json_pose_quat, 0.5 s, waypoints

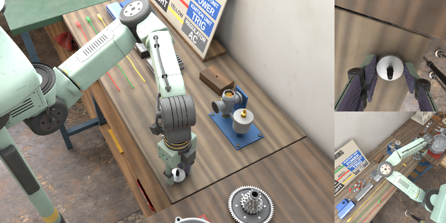R 416 -339 874, 0 0 -100, -100 -8 0, 41. Base. Camera 93 -710 1710, 40 50 -77, 77 -64 -2
{"arm": {"position": [0.416, -0.339, 0.874], "rotation": [0.001, 0.736, -0.677, 0.001], "gripper": 0.041}, "base": [0.000, 0.000, 0.000]}

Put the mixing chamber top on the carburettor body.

{"arm": {"position": [0.422, -0.337, 0.897], "rotation": [0.001, 0.756, -0.654, 0.001], "gripper": 0.032}}
